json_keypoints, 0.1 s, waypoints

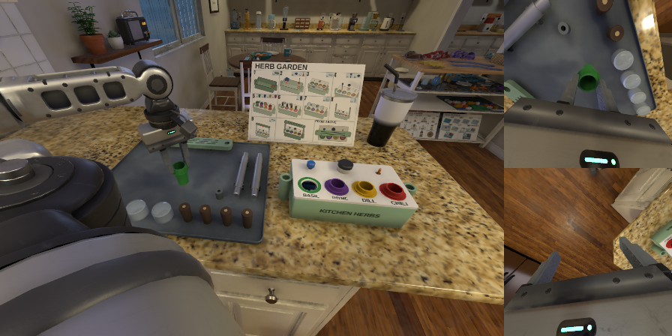R 380 -319 340, 0 0 -100, 0 100 0, 110. L 237 479 117, 0 1 -100, -100 9 0, 34. Base. Head 46 40. Camera 99 61 438, 53 55 -64, 72 -69 0
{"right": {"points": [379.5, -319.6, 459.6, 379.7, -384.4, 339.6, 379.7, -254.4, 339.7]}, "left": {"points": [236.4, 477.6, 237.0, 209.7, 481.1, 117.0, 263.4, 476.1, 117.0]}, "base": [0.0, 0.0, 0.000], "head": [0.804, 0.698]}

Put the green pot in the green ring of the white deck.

{"right": {"points": [379.5, -319.6, 460.0, 379.7, -384.5, 339.9, 379.8, -254.5, 340.1]}, "left": {"points": [285.0, 418.5, 249.6, 262.5, 420.9, 129.7, 307.2, 416.4, 129.6]}, "head": [0.800, 0.694]}
